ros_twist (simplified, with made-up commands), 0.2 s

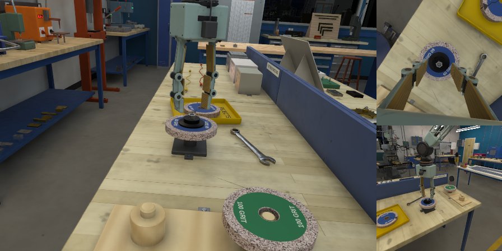R 548 -641 142, 0 0 -100, 52 -85 0, 70. Base. Camera -151 -644 358, 92 2 -38, 4 -100 6

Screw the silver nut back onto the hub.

twist: {linear: {x: 0.001, y: -0.001, z: 0.203}, angular: {x: 0.00, y: 0.00, z: 0.00}}
gripper: {position: 0.071}
cmd_vel: {linear: {x: 0.000, y: 0.000}, angular: {z: 0.00}}
